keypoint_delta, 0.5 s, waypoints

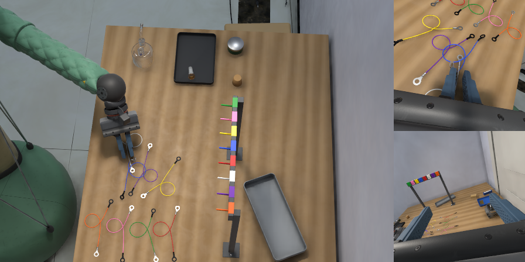R -542 1433 301, 100 7 -6, -6 11 -99, 110. L -230 1756 735, 19 69 -70, -97 0 -26, 14. Camera 1781, -1 91 42, 100 1 0

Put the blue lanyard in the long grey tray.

R499500500501500500501500500 L500510499501500500501500500
